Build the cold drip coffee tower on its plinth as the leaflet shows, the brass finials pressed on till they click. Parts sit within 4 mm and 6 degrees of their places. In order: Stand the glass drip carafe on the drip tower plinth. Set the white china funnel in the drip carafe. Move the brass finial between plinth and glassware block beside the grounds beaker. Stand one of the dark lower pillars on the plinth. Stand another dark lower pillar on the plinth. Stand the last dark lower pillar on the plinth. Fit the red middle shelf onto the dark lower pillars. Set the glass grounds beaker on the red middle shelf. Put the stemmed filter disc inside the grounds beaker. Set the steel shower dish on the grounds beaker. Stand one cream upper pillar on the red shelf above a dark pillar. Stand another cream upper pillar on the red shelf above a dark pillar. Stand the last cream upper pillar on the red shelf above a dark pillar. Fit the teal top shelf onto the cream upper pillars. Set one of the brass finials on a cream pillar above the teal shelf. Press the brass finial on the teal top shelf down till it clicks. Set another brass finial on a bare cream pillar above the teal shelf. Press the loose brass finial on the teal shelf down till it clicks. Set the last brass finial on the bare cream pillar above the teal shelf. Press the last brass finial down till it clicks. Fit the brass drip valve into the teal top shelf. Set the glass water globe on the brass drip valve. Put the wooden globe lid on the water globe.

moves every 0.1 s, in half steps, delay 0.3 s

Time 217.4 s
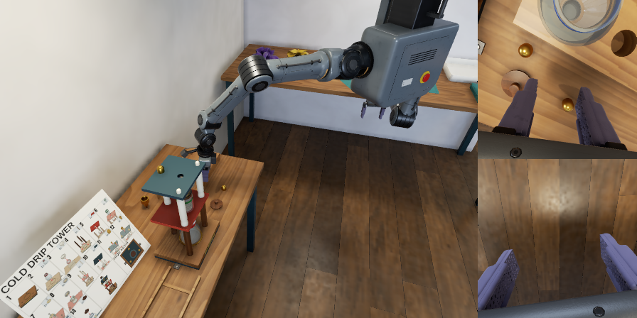C539 R696745656500600500401500514094e691691569 L459732506491600504502497600045e511604488

L493524484499508504500
L497508495
hold
hold
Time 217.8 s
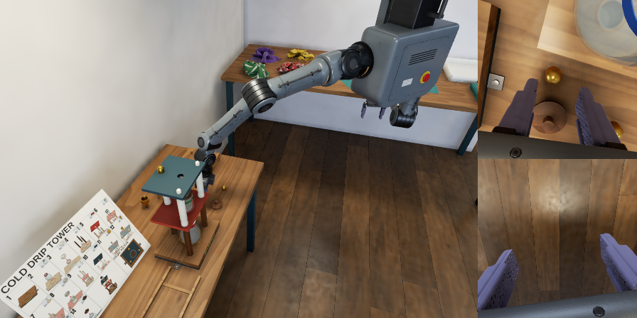C539 R696745656500600500401500514094e691691569 L455746495487599503521499598045e514620483

L498512502
L494526501
L494536501
L494540501
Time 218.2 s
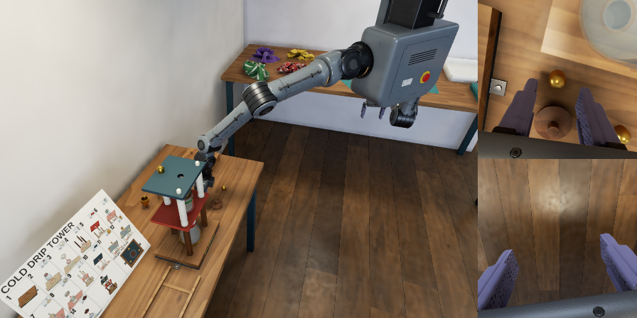C539 R696745656500600500401500514094e691691569 L455747494486599503522500598045e515621483

L495534503
L498524502
L498512500
L498504500
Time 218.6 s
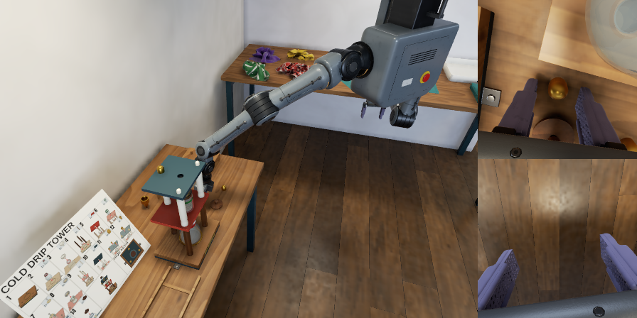C539 R696745656500600500401500514094e691692569 L454754494486599503522500598045e517633484

hold
L500500500500500498465
hold
hold
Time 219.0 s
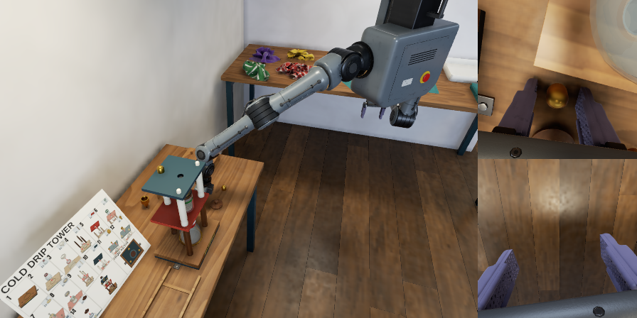C539 R696745656500600500401500514094e691691569 L453758494486599503522500598045e518637486

hold
hold
hold
hold
